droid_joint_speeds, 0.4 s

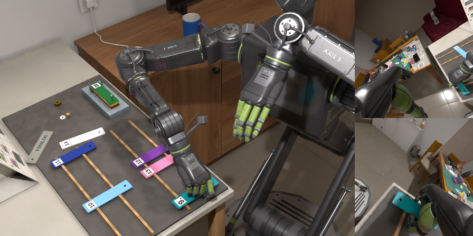R joints 80 44 -90 114 87 -51 -11, 402 -54 860, 0 -1 -100, 19 98 -1, 19, tips 17 23 107, 17 69 108, 6 44 64, -10 41 57, -22 41 52. L joints 131 35 -78 115 99 -101 80, 366 93 1191, 0 0 -100, -100 0 0, 96, tips 15 12 123, 21 -106 124, 4 -106 125, -13 -107 122, -28 -104 102. Torso joints 361. Base. Camera 1088 570 1945, -53 -54 -65, -67 74 -6

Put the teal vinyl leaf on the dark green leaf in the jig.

[0.24, 0.46, 0.03, 0.33, 0.07, -0.08, 0.30, 0.96, 0.000, 0.000, 0.000, 0.000, 0.000, 0.000, 0.000, 0.000, 0.000, 0.001, 0.004, -0.001, 0.000, 0.000, 0.000, 0.01, 0.00, 0.00, -0.01, 0.01, -0.01, -0.01, 0.00, 0.000, 0.000, 0.000, 0.000, 0.000, 0.000, 0.000, 0.000, 0.000, 0.000, 0.000, 0.000, 0.000, 0.000, 0.000, -0.005, 0.000, 0.000, 0.000]
